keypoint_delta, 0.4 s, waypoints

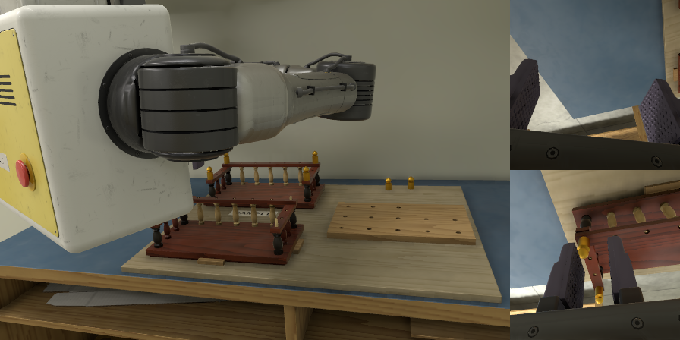R -154 222 921, -1 100 0, 96 0 -30, 25. L -300 86 1155, 0 100 0, 68 0 -74, 94. Base. Camera 379, -2 26 96, 100 8 0

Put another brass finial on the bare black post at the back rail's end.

R637510543496501502504500499 L501500500 B500500500
